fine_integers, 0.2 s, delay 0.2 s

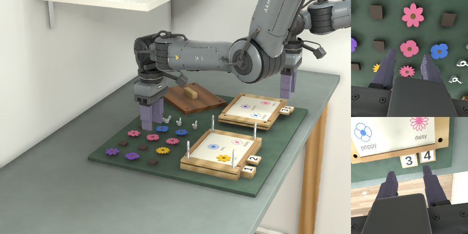R 168 -222 102, 0 0 -100, 1 -100 0, 44. L 466 65 68, 0 0 -100, -8 -100 0, 44. Base. Camera -207 1351 737, 39 -83 -41, -91 -42 -1
16769,-22186,10193,-31412,-110,42,4437,46572,6500,6796,31357,-1326,-2,4426,0,0,0

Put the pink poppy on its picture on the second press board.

16792,-22197,10200,-31412,-107,41,4437,46494,6454,4173,31348,-1463,17,4426,-3,-7,0
